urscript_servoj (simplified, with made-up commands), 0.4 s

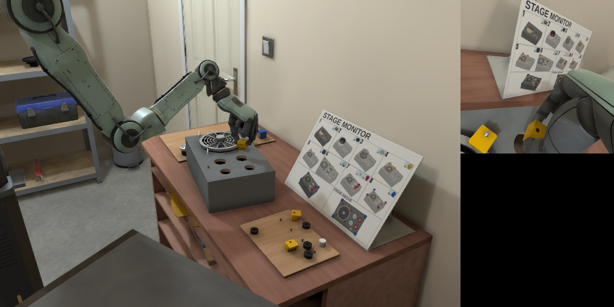R joints -7 20 98 -34 -98 54, 651 -39 184, 0 -1 -100, 53 -85 1, 12, tips 19 34 148, 21 77 150, 8 54 76, -13 51 67. Torso joints 794. Base. Camera -69 -1046 747, 49 75 -45, 83 -56 -2
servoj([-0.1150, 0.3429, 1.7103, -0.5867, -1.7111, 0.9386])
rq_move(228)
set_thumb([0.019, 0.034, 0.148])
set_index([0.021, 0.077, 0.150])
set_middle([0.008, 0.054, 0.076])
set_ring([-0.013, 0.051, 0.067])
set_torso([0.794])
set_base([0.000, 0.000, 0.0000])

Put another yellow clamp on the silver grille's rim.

servoj([-0.2742, 0.4820, 1.5230, -0.6349, -1.7680, 1.1083])
rq_move(255)
set_thumb([0.021, 0.049, 0.144])
set_index([0.024, 0.062, 0.146])
set_middle([0.008, 0.053, 0.076])
set_ring([-0.013, 0.050, 0.068])
set_base([0.000, 0.000, 0.0001])
